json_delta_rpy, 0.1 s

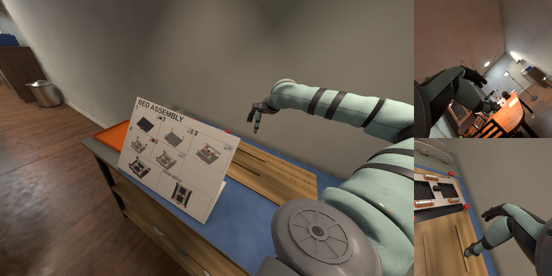R 398 -588 202, 0 0 -100, 77 -64 0, 75, tips 13 -4 105, 20 83 105, 6 83 105. L 565 388 453, 79 22 -57, -55 -16 -82, 43, tips 13 -11 104, 20 -67 106, 5 -67 105. Base. Head -42 28. Camera 168 -62 491, 54 -59 -59, -66 -74 14

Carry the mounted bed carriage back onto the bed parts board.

{"left": {"position": {"x": 0.5, "y": -0.1, "z": -0.2}}}
